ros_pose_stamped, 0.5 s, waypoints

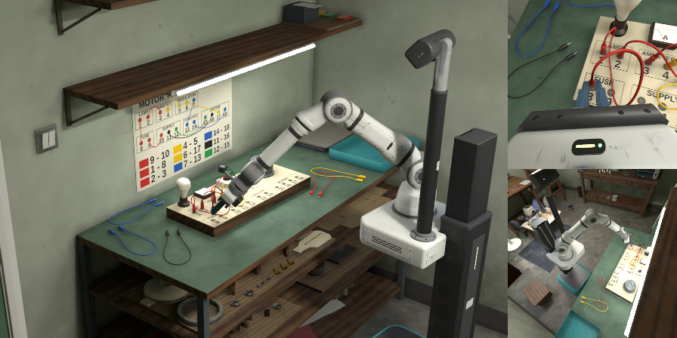R 570 526 90, 59 27 -76, 42 -91 0, 11. Base. Camera -1267 2177 1337, 65 -65 -40, -71 -71 1
pose: {position: {x: 0.5705, y: 0.5259, z: 0.0903}, orientation: {x: -0.916, y: -0.204, z: -0.337, w: 0.074}}
gripper: {position: 0.0111}
base: {forward: 0.0000, left: 0.0000, turn_left: 0.000}

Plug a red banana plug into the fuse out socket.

pose: {position: {x: 0.5716, y: 0.5270, z: 0.0792}, orientation: {x: -0.916, y: -0.204, z: -0.337, w: 0.074}}
gripper: {position: 0.0001}
